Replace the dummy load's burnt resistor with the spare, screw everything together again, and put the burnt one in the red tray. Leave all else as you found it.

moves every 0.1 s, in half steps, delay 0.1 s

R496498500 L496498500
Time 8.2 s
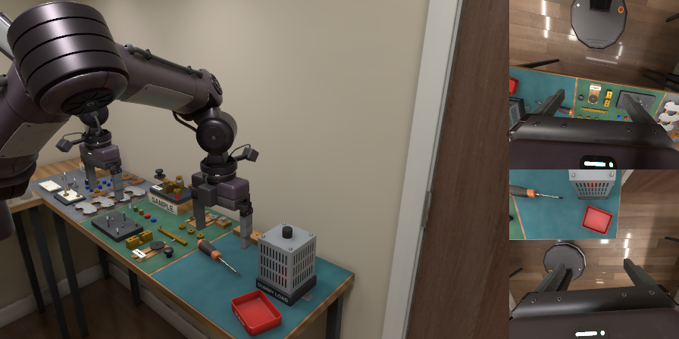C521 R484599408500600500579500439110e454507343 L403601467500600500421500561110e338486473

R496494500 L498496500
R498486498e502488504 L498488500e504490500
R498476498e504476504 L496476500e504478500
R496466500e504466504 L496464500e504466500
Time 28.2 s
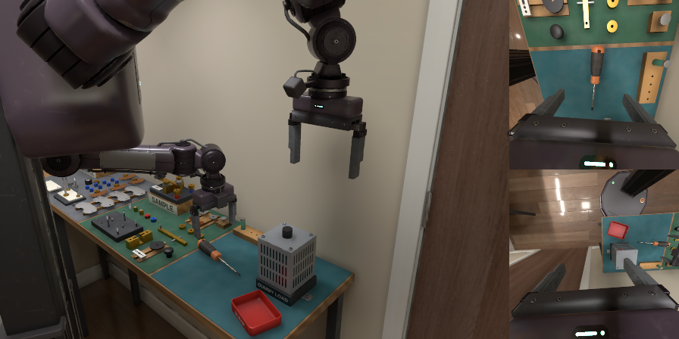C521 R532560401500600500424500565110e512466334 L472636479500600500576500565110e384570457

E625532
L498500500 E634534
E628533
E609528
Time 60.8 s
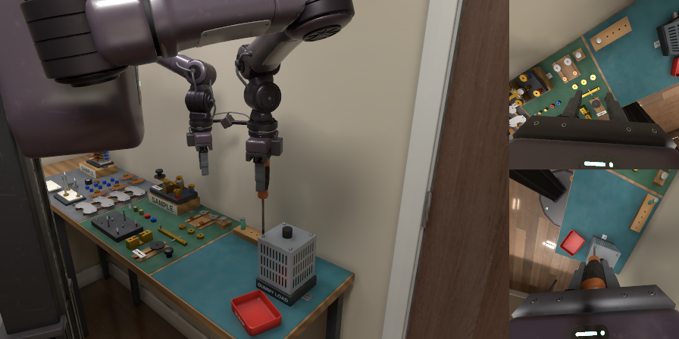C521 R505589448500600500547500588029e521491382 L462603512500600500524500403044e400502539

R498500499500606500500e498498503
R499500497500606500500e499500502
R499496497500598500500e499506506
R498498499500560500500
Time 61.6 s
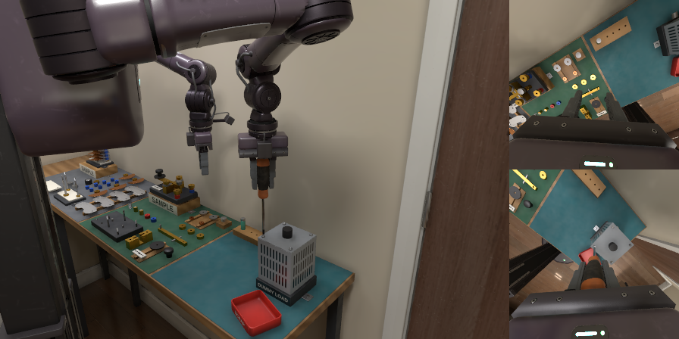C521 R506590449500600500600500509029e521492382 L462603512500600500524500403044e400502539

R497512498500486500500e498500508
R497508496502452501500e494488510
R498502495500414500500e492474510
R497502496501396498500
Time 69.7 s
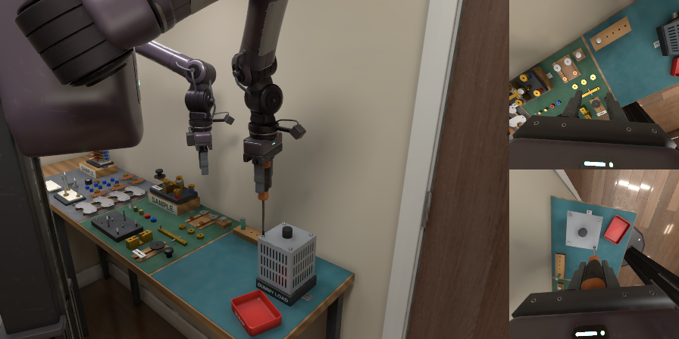C521 R506591449500600500472500404029e510470392 L462603512500600500524500403044e400503539

R499500497500402500500
R497494498501438498500
R497488496501486498500
R499488497500544500500
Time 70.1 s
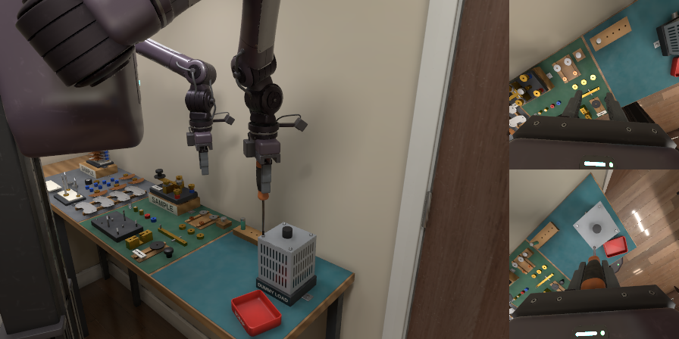C521 R506590449500600500528500404029e506466394 L462603512500600500524500403044e400503539

R500494496500588500500
R500498496500606500500
R500498496500608500500
R498498495500608500500
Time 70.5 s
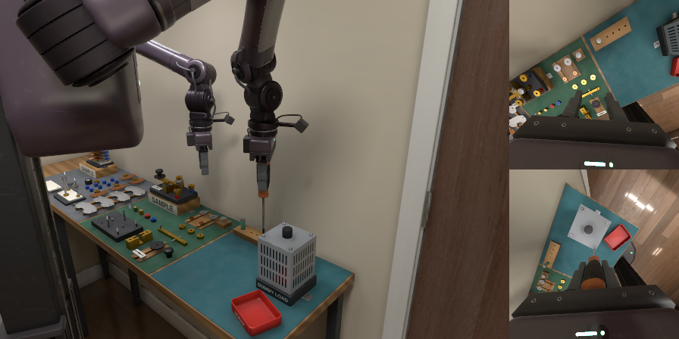C521 R506589449500600500463500407029e512472390 L462603512500600500524500403044e400503539

R497498496500608500500
R497498496500608500500
R498498495500608500500
R498498495500606500500
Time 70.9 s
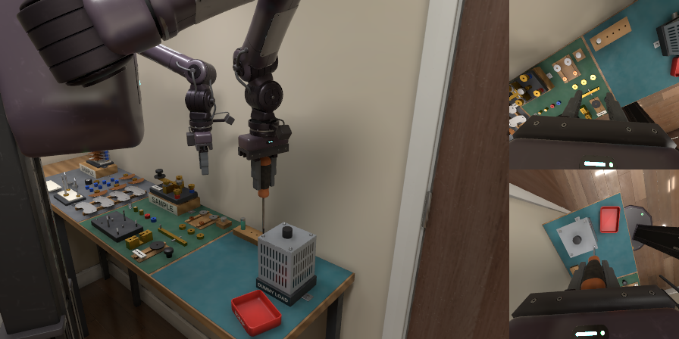C521 R506589448500600500406500465029e517479385 L462603512500600500524500403044e400503539

R497500496500606500500
R497500496500608500500
R497498496500608500500e505522498
R497498496500608500500
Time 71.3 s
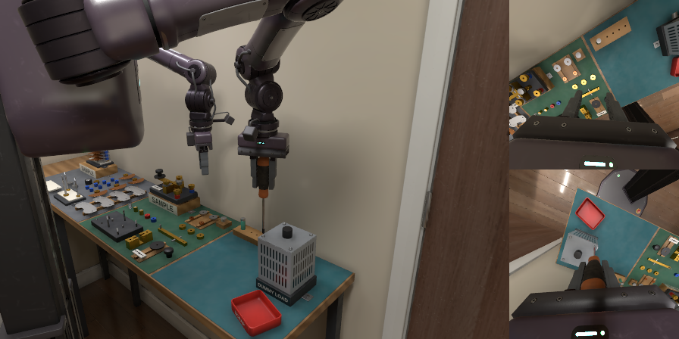C521 R506589448499600500411499545029e520486383 L462603512500600500524500403044e400503539

R495498497500608500500e504526500
R495500497500608500500
R497498498500600500500
R499498497500562500500
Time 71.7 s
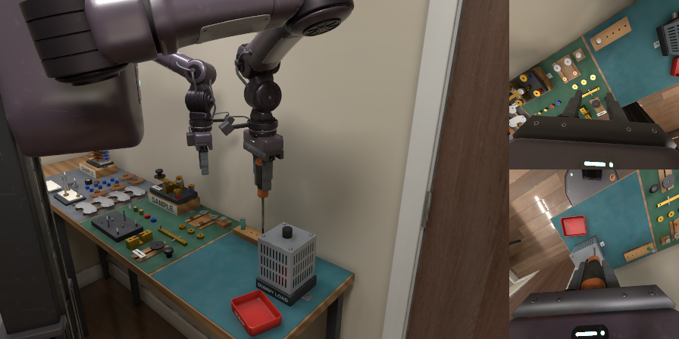C521 R506589448500600500473500596029e521492381 L462603512500600500524500403044e400503539

hold
hold
hold
R497506496500496500500
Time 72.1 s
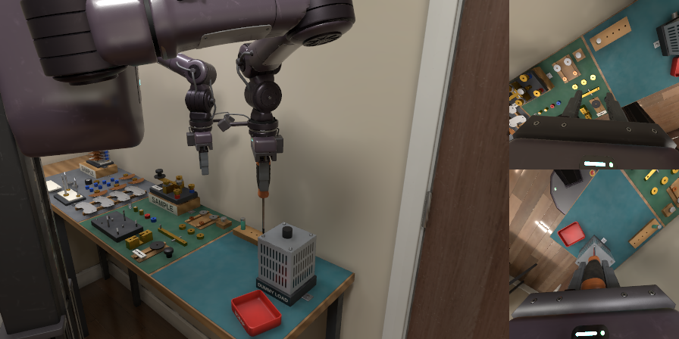C521 R506589448500600500490500600029e522493381 L462603512500600500524500403044e400503539

R497514496500488500500
R497510496500456500500
R498502495500424500500e492478514
R500502496500410500500
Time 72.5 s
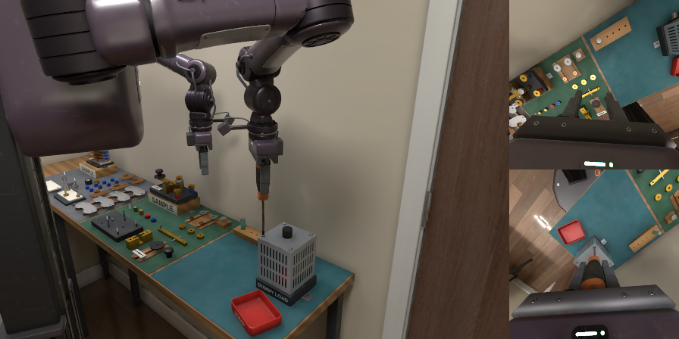C521 R506591448500600500467500594029e521491382 L462603512500600500524500403044e400502539

R500502496500406500500
R499502497500406500500
R499502497498406499500e486468517
R499502497500406500500
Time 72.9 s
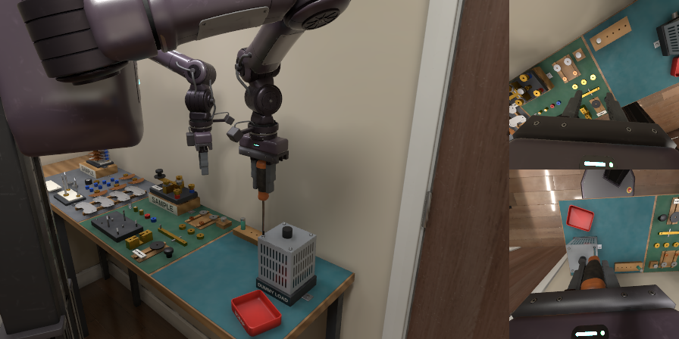C521 R506591448500600500413500550029e519484384 L462603512500600500524500403044e400503539

R499502497500406500500
R499502497501406498500
R499502497501414498500
R499494497500448500500
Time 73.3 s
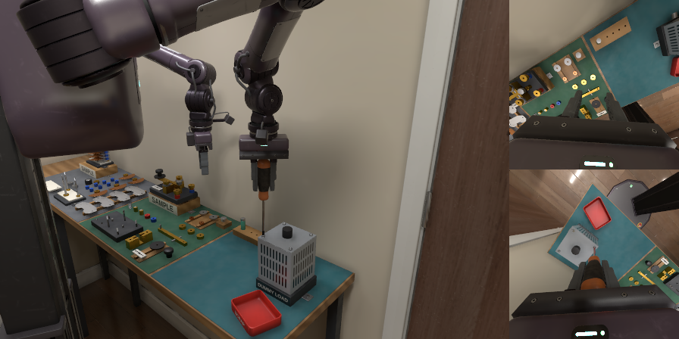C521 R506591448500600500402500481029e516478387 L462603512500600500524500403044e400503539

R499486497500488500500
R497484496500542500500
R497488496500588500500
R499492497500606500500e513528493
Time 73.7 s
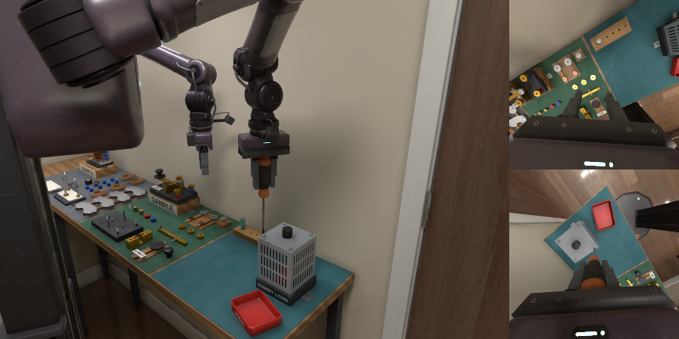C521 R506589448500600500401500490029e517480385 L462603512500600500524500403044e400503539

R503492499500608500500e509524496
R504492505500606500500
R508492511500606500500
R514494517500608500500
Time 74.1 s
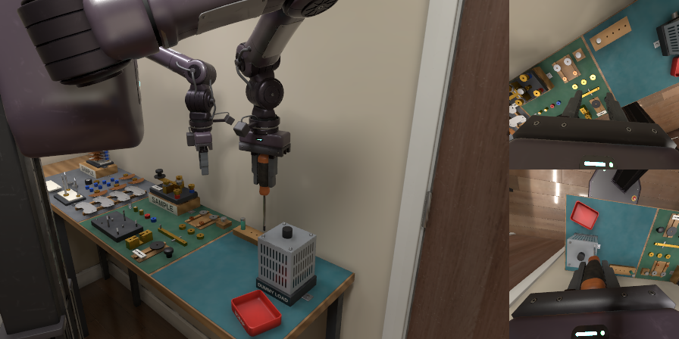C521 R507587449500600500425500566029e520486383 L462603512500600500524500403044e400503539

R515498518500608500500
R517500519500608500500e496518520
R518498521500608500500e491504525
R519496524501608498500e488500530
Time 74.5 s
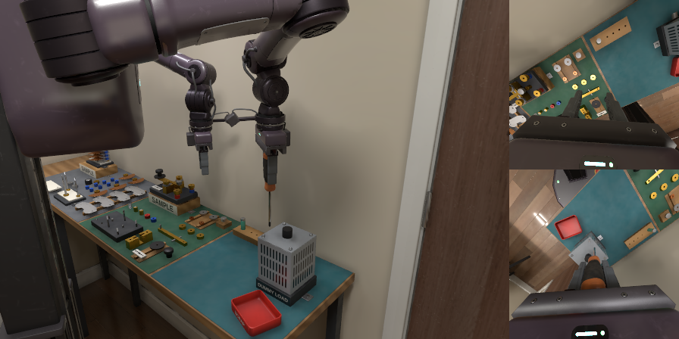C521 R511587454500600500499500600029e519490386 L462603512500600500524500403044e400503539

R520498522500606500500e491510525
R520498522500606500500e490512526
R521500521500608500500e490508522
R519498520501608498500e489506524
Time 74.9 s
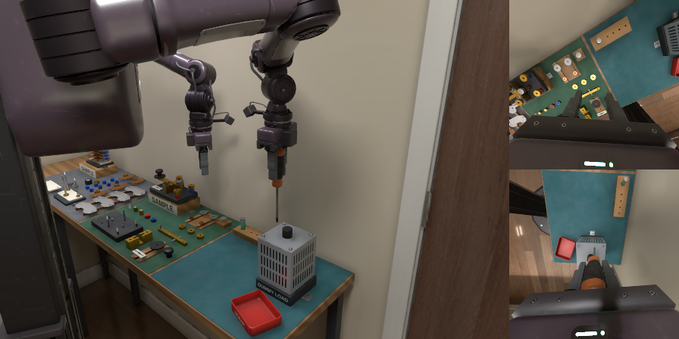C521 R516587460500600500573500568029e517491391 L462603512500600500524500403044e400503539

R516498516500608500500e490510522
R509500512500608500500e491508520
R507504508500608500500e495514513
R505506503501608498500e494508510
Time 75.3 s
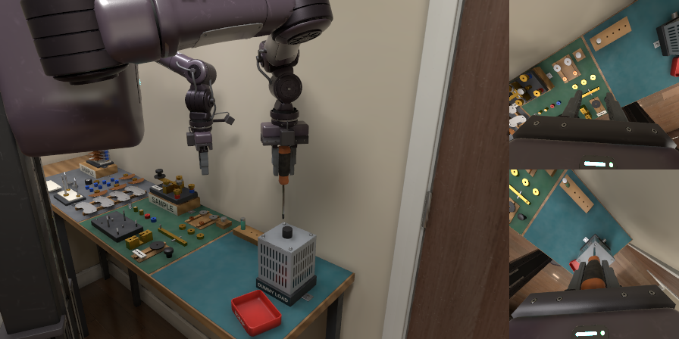C521 R520587464500600500600500492029e516493394 L462603512500600500524500403044e400502539

R503508499500608500500
R499506497502606501500e500516504
R500506496502600501500e500508504
R500504496500562500500
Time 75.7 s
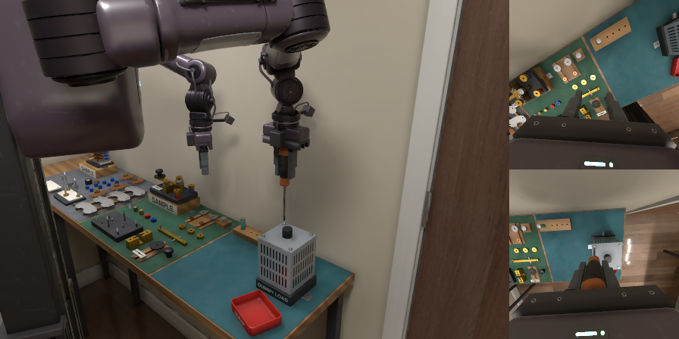C521 R520589465500600500562500421029e516496394 L462603512500600500524500403044e401502539

hold
hold
hold
R497506496501498498500
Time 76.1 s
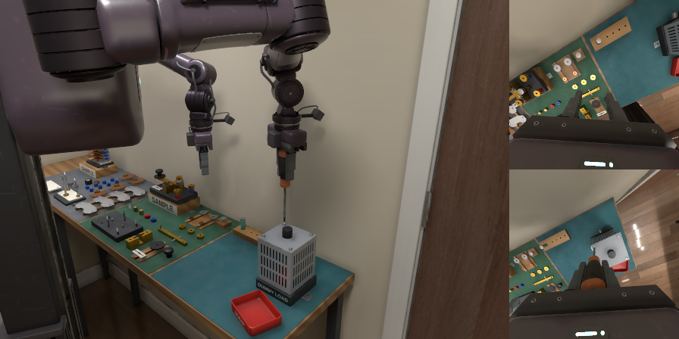C521 R520590465500600500547500412029e516496395 L462603512500600500524500403044e400502539

R497514496501488498500
R497510496500452500500
R497504498500416500500
R497502496500402500500e491476511
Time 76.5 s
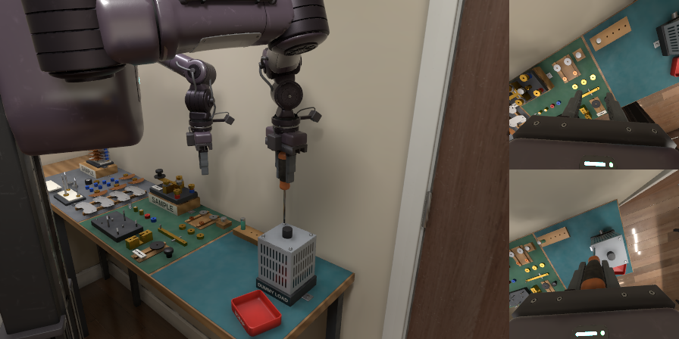C521 R520591465500600500568500426029e516495395 L462603512500600500524500403044e401502539

R497502496500398500500
R497502496500398500500e487472516
R496502495501398498500
R496502495501398498500
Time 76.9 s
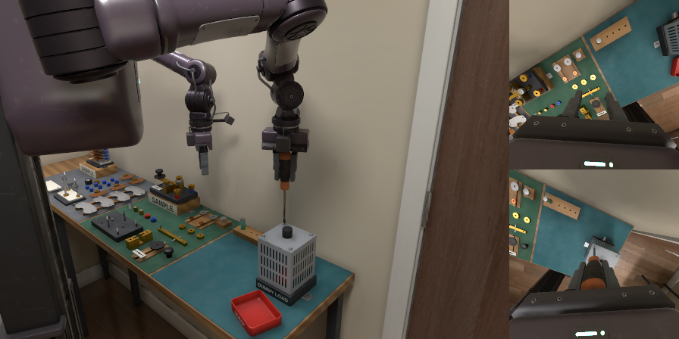C521 R520591465500600500600500494029e514488397 L462603512500600500524500403044e401502539

R497502496500396500500
R497502496500396500500e492496510
R496502495501398498500
R498502495501398498500e497502505
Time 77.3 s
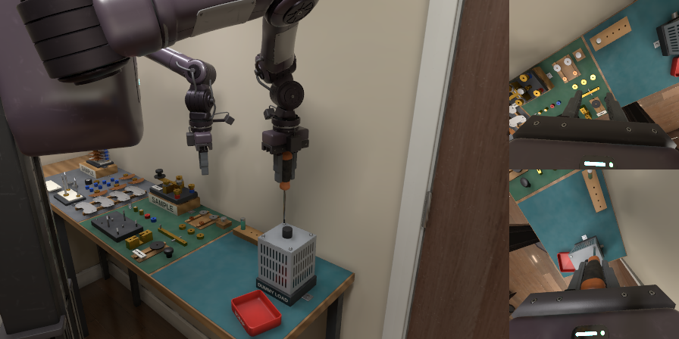C521 R520591464500600500575500567029e512485398 L462603512500600500524500403044e400503539

R498502495500398500500e500508504
R500502496500398500500e498502503
R500502496500398500500e497502505
R498502495500398500500e498504503
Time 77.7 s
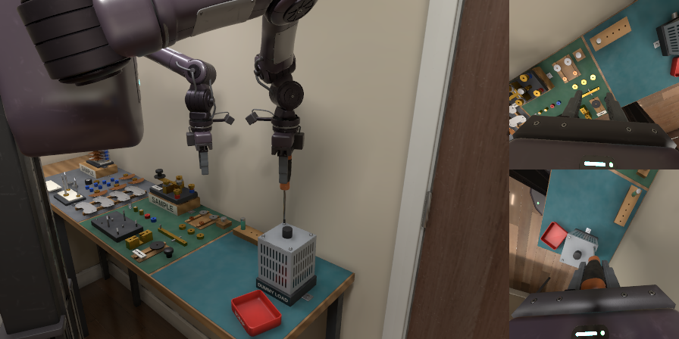C521 R520591464500600500506500600029e512484398 L462603512500600500524500403044e400503539

R500502496500398500500e501510503
R500502496500398500500e500508504
R500502496500398500500e497502505
R499502497501398498500e497504505
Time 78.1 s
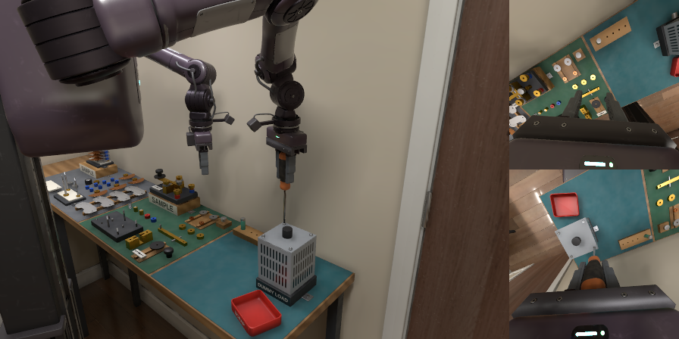C521 R520591464500600500434500575029e512485398 L462603512500600500524500403044e400503539

R499502497501398498500e501510503
R499502497500398500500e501510503
R501502498500398500500e497504505
R499502497500398500500e497504505
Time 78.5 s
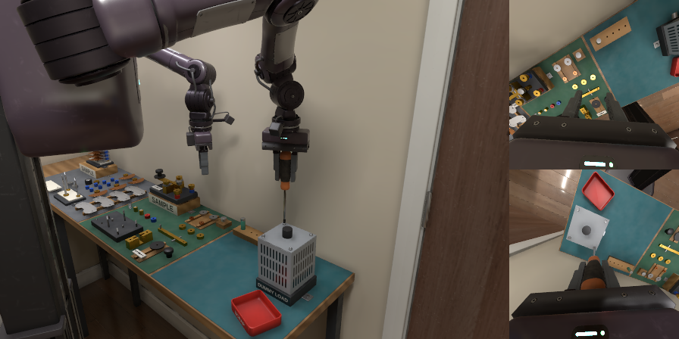C521 R521591464500600500400500507029e512485398 L462603512500600500524500403044e400503539

R499502497500398500500e498504503
R499502497500398500500e500508504
R499502497500398500500e497502505
R498502499500398500500e496504507
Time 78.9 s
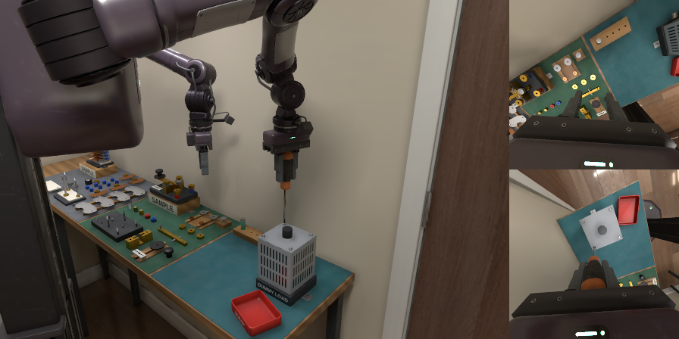C521 R521591464500600500424500434029e512485398 L462603512500600500524500403044e400502539

R497502498501398498500
R497502498501398498500
R497502498500406500500
R498502499500440500500
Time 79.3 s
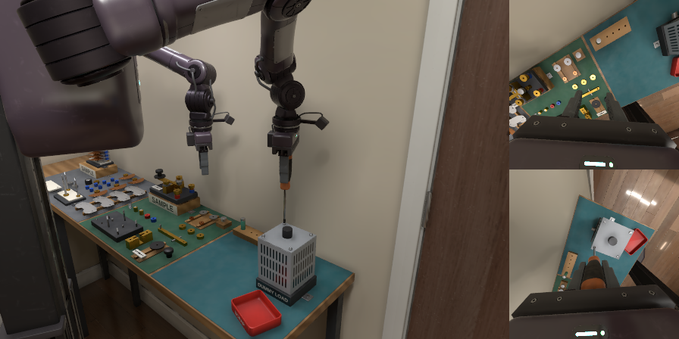C521 R521591465500600500491500400029e510481400 L462603512500600500524500403044e400503539

hold
R497502496
hold
hold
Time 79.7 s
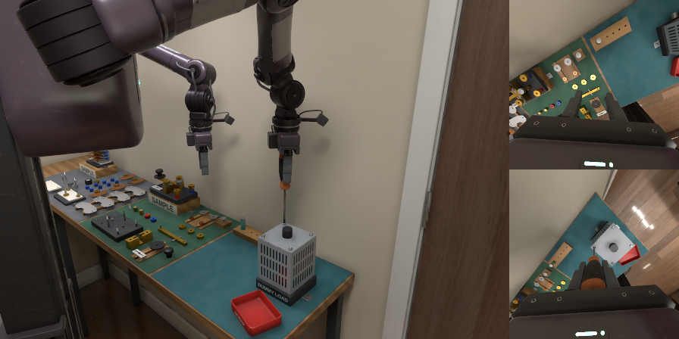C521 R521591465500600500509500400029e509480400 L462603512500600500524500403044e400503539

R497494496
R497488496500508500500
R499488497500546500500
R499494497500586500500
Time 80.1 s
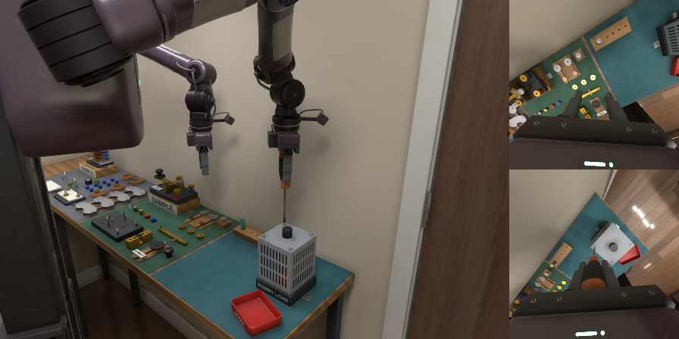C521 R521590465500600500501500400029e510480399 L462603512500600500524500403044e400503539

R498496495500602500500
R498498495500604500500
R498498495500606500500
R498498495500606500500
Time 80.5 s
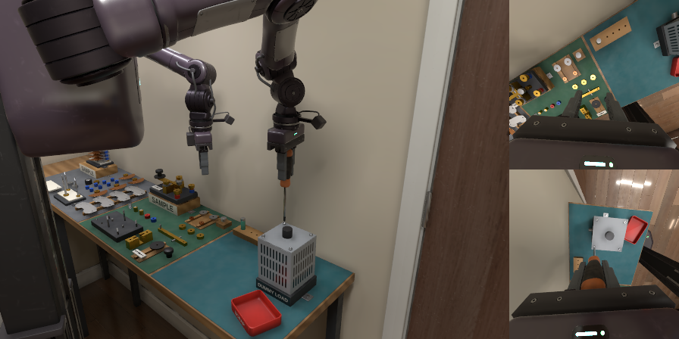C521 R521590465500600500431500428029e514487397 L462603512500600500524500403044e400503539

R497498496501606498500
R497498496501604498500
R497498496500604500500
R498500495500606500500e502520501
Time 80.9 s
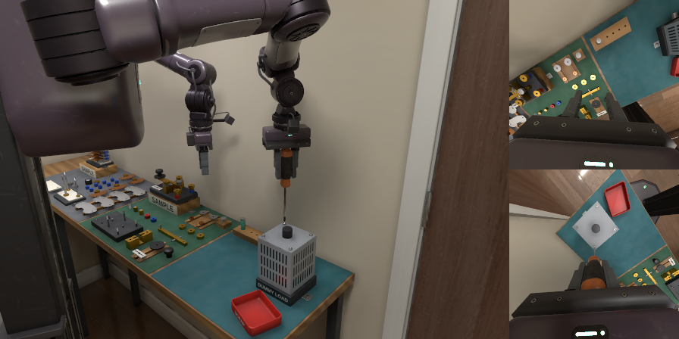C521 R521589464500600500400500501029e516494394 L462603512500600500524500403044e400503539

R498500495500606500500e499504502
R496498495500606500500e498500503
R495496497500606500500e496498507
R497498498500606500500
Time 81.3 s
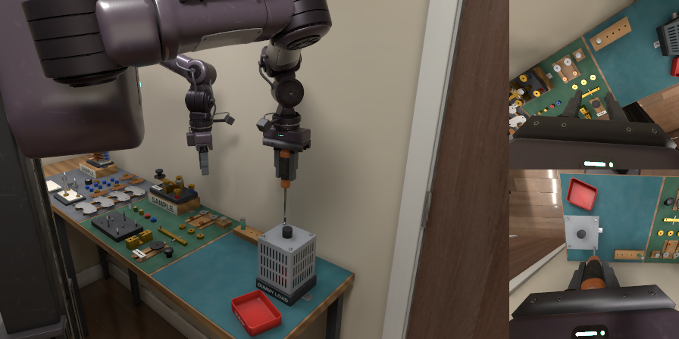C521 R520590464500600500433500574029e516494394 L462603512500600500524500403044e400503539

R497498498500606500500e497502505
R497498496500606500500e498496503
R497498498501604498500e496500507
R497498498500606500500e496498507
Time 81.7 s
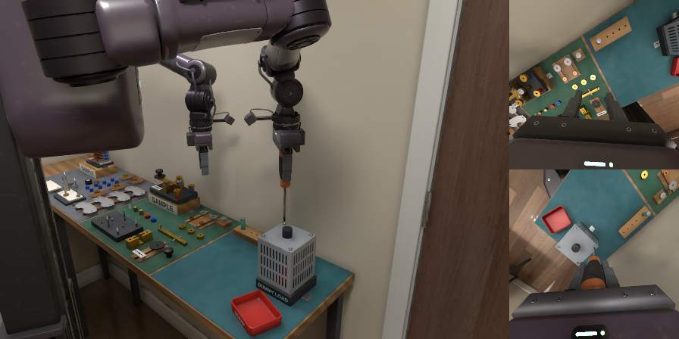C521 R520589464500600500508500600029e516495394 L462603512500600500524500403044e400503539

R497498498500606500500e496502507
R499498497500606500500e496504507
R499498497500606500500e496502507
R499496497500606500500e496500507
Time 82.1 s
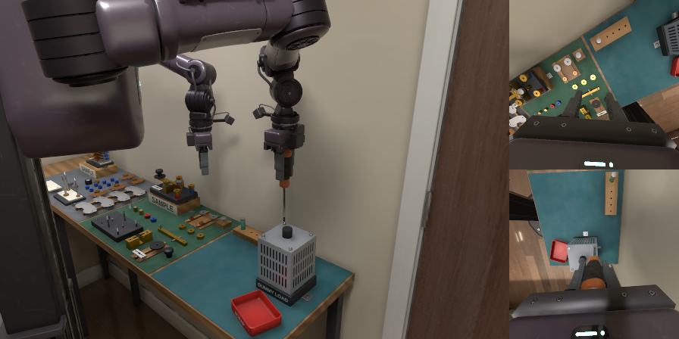C521 R520590464500600500578500563029e516495395 L462603512500600500524500403044e400503539

R497498498500606500500e496500507
R499500497500598500500e500506504
R499498497500560500500
R497498496500520500500
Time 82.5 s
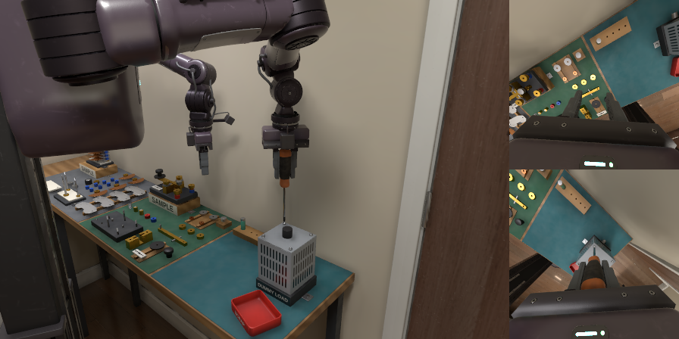C521 R520589465500600500600500493029e516495395 L462603512500600500524500403044e401502539

hold
R499498497
hold
R497506496503498499500
R497512496503488499500
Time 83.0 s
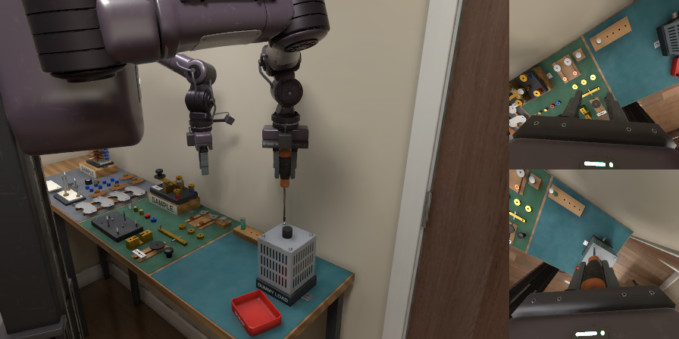C521 R520590465500600500599500490029e516496394 L462603512500600500524500403044e400502539

R497510496500450500500e490486513
R497504496500412500500
R497502496501398498500
R497502496501394498500
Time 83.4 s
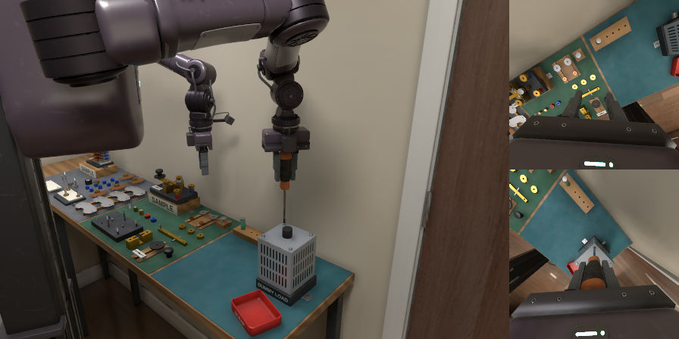C521 R520591464500600501594500535029e515491396 L462603512500600500524500403044e400503539

R497502496500392500500
R498502495500394500500
R498502495501394498500
R498502495501394498500e492490510
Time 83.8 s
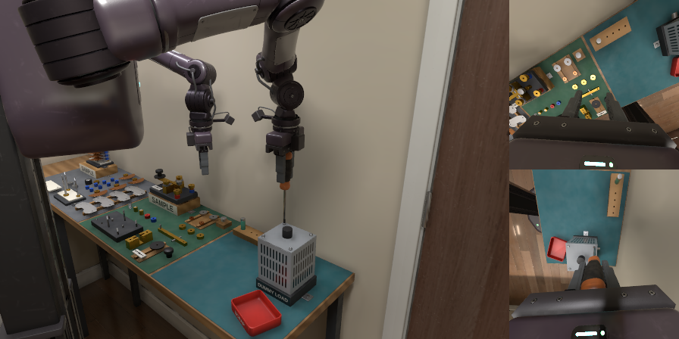C521 R520591464499600500539500592029e513485397 L462603512500600500524500403044e400503539

R498502495499392497500e496500507
R500502496500394500500e497502505
R500502496500394500500e500508504
R500502496501394498500e500508504
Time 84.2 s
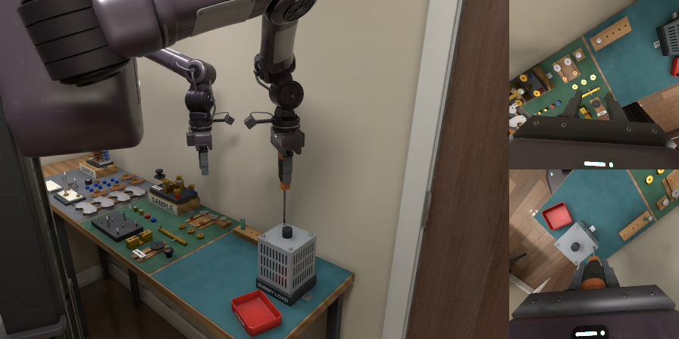C521 R520591464500600500460500592029e512485398 L462603512500600500524500403044e400503539

R500502496501394498500e497502505
R501502498500394500500e497504505
R501502498500394500500e499510506
R499502497501394498500e500508504
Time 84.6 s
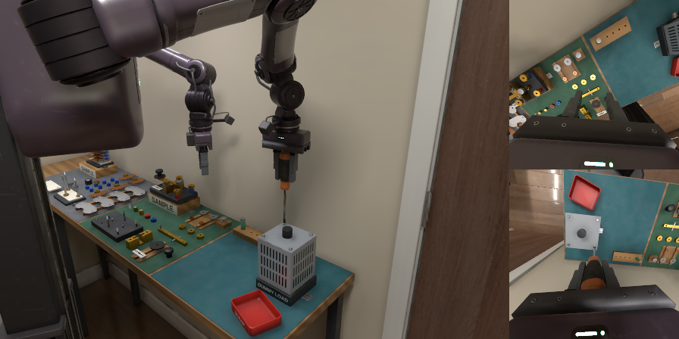C521 R521591464500600500406500534029e512485398 L462603512500600500524500403044e400503539

R499502497501394498500e498502503
R499502497500394500500e496502507
R499502497500394500500e497504505
R498502499501394498500e500510504
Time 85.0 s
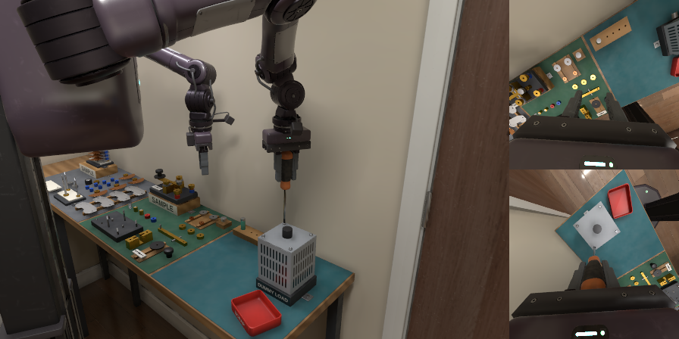C521 R521591464500600500411500455029e512484398 L462603512500600500524500403044e400503539

R498502499501392498500e500510504
R498502499500392500500
R498502499500394500500
R497500498501402498500
